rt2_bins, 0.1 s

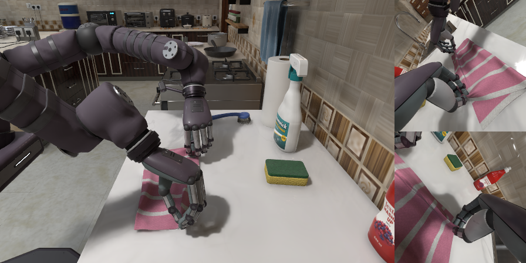R 679 -140 933, 6 -26 -96, 100 4 5, 0, tips 15 36 140, 21 48 141, 5 44 142, -13 43 136, -28 44 121. L 695 98 934, 4 0 -100, -6 100 0, 0, tips 13 -35 140, 23 -43 141, 3 -46 142, -13 -42 136, -28 -44 121. Camera 713 -488 1306, -1 88 -47, 100 0 -1

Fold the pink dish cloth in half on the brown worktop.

0 122 128 134 128 126 130 255 128 128 128 128 128 128 128 128 128 128 128 128 128 128 128 121 128 135 128 122 130 255 128 128 128 128 128 128 128 128 128 128 128 128 128 128 128
